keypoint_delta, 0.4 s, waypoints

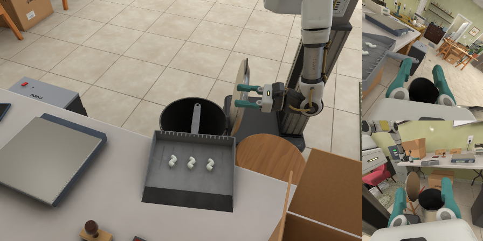R 58 459 1271, 7 7 -99, -99 -11 -8, 72. L 176 565 632, -97 7 24, 22 -21 95, 43. Camera 1457, 0 73 68, 100 0 0

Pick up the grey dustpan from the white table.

R500500500500500500500500500 L483515498491471479504528506
